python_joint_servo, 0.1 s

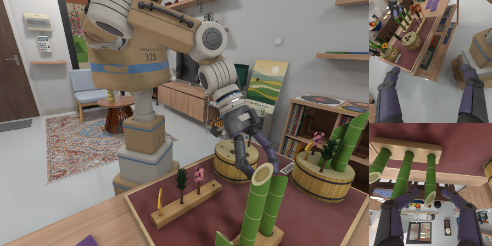R joints 101 44 -121 74 -49 -21 59, 591 -488 185, 55 -32 -77, 50 87 0, 46, tips 0 -32 146, 0 31 147. L joints 61 59 -44 130 -67 13 144, 331 142 287, 11 -75 -65, -93 15 -33, 126, tips 0 75 146, 0 -74 147. Torso joints 555. Base. Camera 525 -825 421, -30 87 -39, 95 33 2
right.servo_j([1.766, 0.773, -2.118, 1.295, -0.853, -0.370, 1.032])
right.gripper.move(0.046)
right.move_thumb(0.000, -0.032, 0.146)
right.move_index(0.000, 0.031, 0.147)
left.servo_j([1.068, 1.021, -0.763, 2.273, -1.162, 0.232, 2.518])
left.gripper.move(0.126)
left.move_thumb(0.000, 0.075, 0.146)
left.move_index(0.000, -0.074, 0.147)
torso.move(0.555)
base.move(0.000, 0.000, 0.000)

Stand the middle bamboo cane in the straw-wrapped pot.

right.servo_j([1.757, 0.766, -2.119, 1.274, -0.843, -0.361, 1.022])
right.gripper.move(0.043)
right.move_thumb(0.000, -0.029, 0.146)
right.move_index(0.000, 0.028, 0.147)
